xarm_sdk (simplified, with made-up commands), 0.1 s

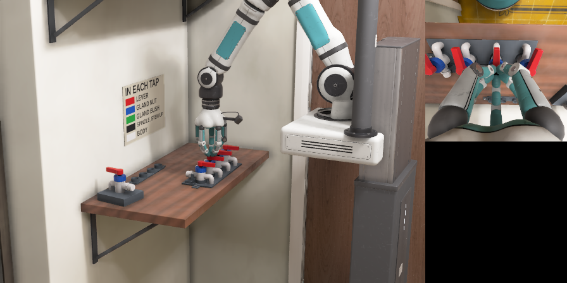R 477 41 92, 0 -1 -100, 74 67 0, 9, tips 0 -12 147, 12 -4 146, 8 11 147, -7 10 146, -12 -4 146. Base. Camera -485 1873 666, 45 -86 -25, -89 -46 0
arm.set_servo_cartesian([477.0, 41.1, 91.6, -179.9, 0.5, 132.0])
arm.set_gripper_position(48)
arm.move_thumb(0.0, -12.2, 146.8)
arm.move_index(11.9, -3.8, 146.3)
arm.move_middle(8.0, 10.6, 146.6)
arm.move_ring(-6.9, 9.6, 146.3)
arm.move_little(-11.6, -3.8, 146.3)
base.move(0.0, 0.0, 0.0)

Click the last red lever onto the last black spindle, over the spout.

arm.set_servo_cartesian([475.7, 41.0, 85.0, -179.8, 0.4, 132.0])
arm.set_gripper_position(51)
arm.move_thumb(0.0, -12.2, 147.0)
arm.move_index(12.0, -4.3, 146.4)
arm.move_middle(7.8, 10.4, 146.5)
arm.move_ring(-7.4, 9.8, 146.5)
arm.move_little(-11.5, -3.7, 146.3)
